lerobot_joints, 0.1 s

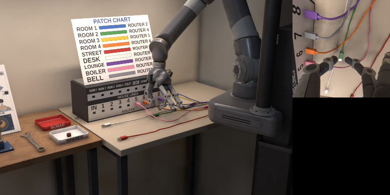R joints 37 26 46 125 -35 43 -163, 488 44 57, 1 8 -100, -100 7 0, 21, tips 0 -23 176, 30 125 157, 0 21 178, -30 124 157. Torso joints 773. Base. Camera -509 1372 604, 60 -75 -29, -78 -62 0
{"j1.pos": 37.1, "j2.pos": 26.4, "j3.pos": 45.5, "j4.pos": 125.0, "j5.pos": -34.7, "j6.pos": 43.5, "j7.pos": -163.3, "grip.pos": 14, "thumb_x.pos": 0.0, "thumb_y.pos": -23.3, "thumb_z.pos": 175.8, "index_x.pos": 30.3, "index_y.pos": 124.6, "index_z.pos": 157.1, "middle_x.pos": 0.0, "middle_y.pos": 21.1, "middle_z.pos": 177.6, "ring_x.pos": -30.3, "ring_y.pos": 124.0, "ring_z.pos": 157.1, "t1.pos": 773.3, "forward.pos": 0.0, "left.pos": 0.0, "turn_left.pos": 0.0}

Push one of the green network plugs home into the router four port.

{"j1.pos": 34.6, "j2.pos": 27.0, "j3.pos": 44.8, "j4.pos": 124.8, "j5.pos": -35.2, "j6.pos": 42.8, "j7.pos": -160.4, "grip.pos": 12, "thumb_x.pos": 0.0, "thumb_y.pos": -20.3, "thumb_z.pos": 174.8, "index_x.pos": 30.3, "index_y.pos": 123.6, "index_z.pos": 158.1, "middle_x.pos": 0.0, "middle_y.pos": 17.1, "middle_z.pos": 176.6, "ring_x.pos": -30.3, "ring_y.pos": 123.0, "ring_z.pos": 158.1, "t1.pos": 773.3, "forward.pos": 0.1, "left.pos": 0.0, "turn_left.pos": 0.0}
